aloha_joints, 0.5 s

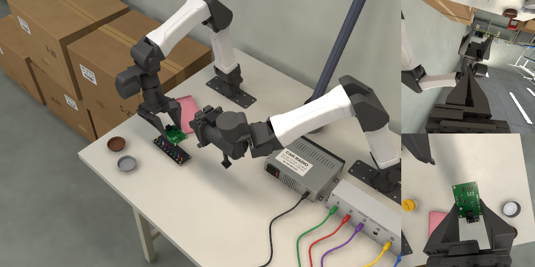R joints -6 15 95 68 68 91, 414 -231 118, 7 37 -92, 99 -11 3, 49. L joints 39 30 90 -19 33 -7, 402 -158 190, -11 -99 -10, 99 -11 -4, 0. Camera 929 387 995, -48 -47 -74, -69 72 -1
[0.682, 0.520, 1.567, -0.324, 0.579, -0.126, 0.00, -0.105, 0.259, 1.662, 1.193, 1.181, 1.580, 0.65]

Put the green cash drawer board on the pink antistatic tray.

[0.751, 0.619, 1.503, -0.330, 0.647, -0.124, 0.00, -0.128, 0.141, 1.744, 1.232, 1.173, 1.540, 0.52]
